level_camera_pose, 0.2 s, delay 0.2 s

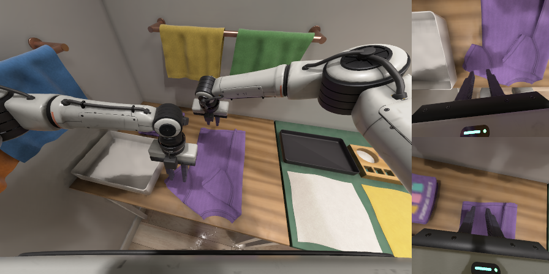R 34 454 471, 11 90 41, 98 -3 -20, 30. L -99 475 211, -6 100 -8, 99 5 -11, 35. Base. Head 0 50. Camera 1337, 0 77 64, 100 0 0
R509614368511590541598497480030 L475619303494600492599505489035 B500500500 E500500

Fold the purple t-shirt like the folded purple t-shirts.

R509614368512590541598497479030 L480618304495600492599504483035 B500500526
